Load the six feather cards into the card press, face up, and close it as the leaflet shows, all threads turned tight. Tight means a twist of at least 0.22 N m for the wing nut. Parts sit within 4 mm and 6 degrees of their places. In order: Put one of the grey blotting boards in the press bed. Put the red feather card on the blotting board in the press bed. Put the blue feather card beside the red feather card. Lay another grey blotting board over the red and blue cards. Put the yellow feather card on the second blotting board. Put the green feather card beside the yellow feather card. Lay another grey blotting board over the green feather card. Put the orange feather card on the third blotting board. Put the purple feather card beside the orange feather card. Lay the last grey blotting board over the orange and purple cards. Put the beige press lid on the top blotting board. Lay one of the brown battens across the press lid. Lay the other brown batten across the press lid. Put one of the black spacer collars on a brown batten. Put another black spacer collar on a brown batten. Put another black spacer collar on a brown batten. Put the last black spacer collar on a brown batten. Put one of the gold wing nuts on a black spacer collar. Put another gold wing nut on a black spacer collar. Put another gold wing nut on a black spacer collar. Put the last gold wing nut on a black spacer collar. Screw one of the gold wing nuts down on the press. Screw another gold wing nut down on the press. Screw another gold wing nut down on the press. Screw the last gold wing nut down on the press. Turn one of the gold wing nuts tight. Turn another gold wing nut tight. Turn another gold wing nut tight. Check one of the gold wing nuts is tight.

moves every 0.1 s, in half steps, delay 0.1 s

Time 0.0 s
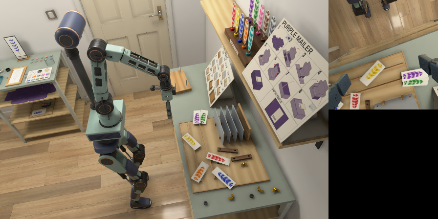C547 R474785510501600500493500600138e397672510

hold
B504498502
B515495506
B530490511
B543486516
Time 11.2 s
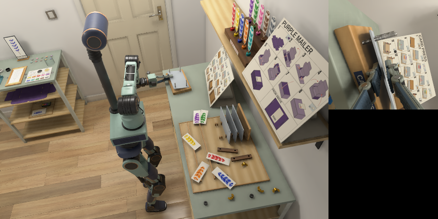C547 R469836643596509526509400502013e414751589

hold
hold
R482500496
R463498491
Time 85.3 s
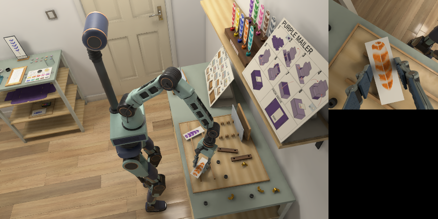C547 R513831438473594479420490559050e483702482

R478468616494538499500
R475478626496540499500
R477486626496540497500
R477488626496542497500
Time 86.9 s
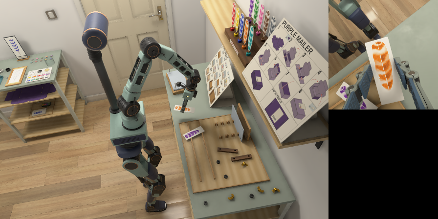C547 R494819546472596503525504597050e459685526

R477492626501540496500
R479492624499540496500
R479492624499540496500
R479492624501540496500
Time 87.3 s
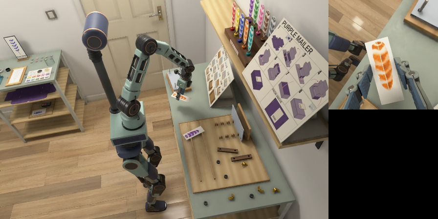C547 R489817574476597510553504584050e453685534

R477492624501540496500e469512548
R477492624501540496500e467516552
R478494622501540496500e467520550
R480496622503540496500e469524552
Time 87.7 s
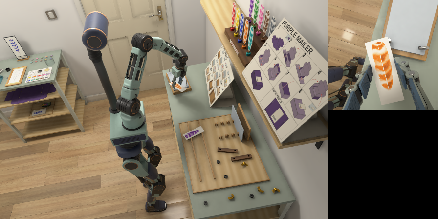C547 R483815602483597515576503565050e447688545

R479500624503540496500
R480508620501540496500
R481530610501540496500
R483552595503536496500
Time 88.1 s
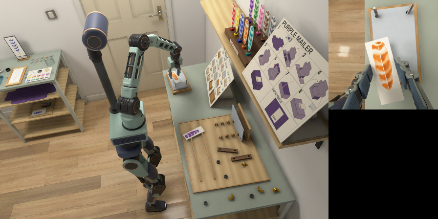C547 R479816629490598519592501539050e440696558

R491566555503524496500
R497564520
R502540500
hold
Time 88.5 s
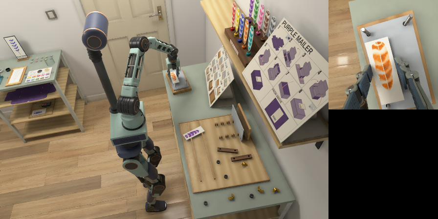C547 R476829639495598521597500525050e437706569

R502500498
R502500498500500500500
R502502498
R500514500
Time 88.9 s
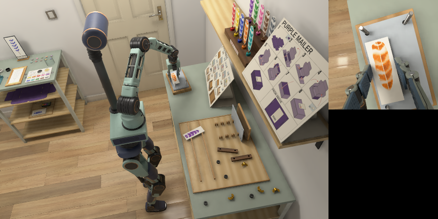C547 R477829639495598522597499525050e438707569

R498524500
R500518500
R500506500500500500510
R500500500500500500508
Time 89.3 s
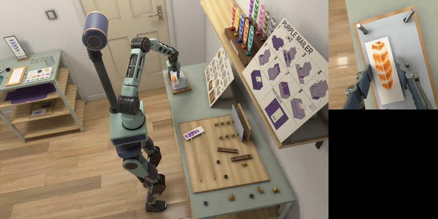C547 R477833639495598522597499525050e438708570

hold
hold
hold
hold
R500458498500498500500
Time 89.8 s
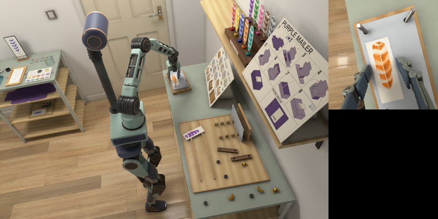C547 R477833639495598521597500525058e438709570

R504420488500492498500
R513416451499476492500
R522436412498462486503
R529464389498454484500
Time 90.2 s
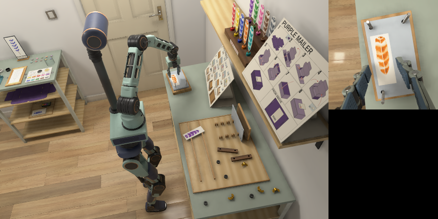C547 R478818632497598521593495537058e436700564

R531490375498452484500
R533506371496452485500
R533508373494452485500
R531510373494452485500
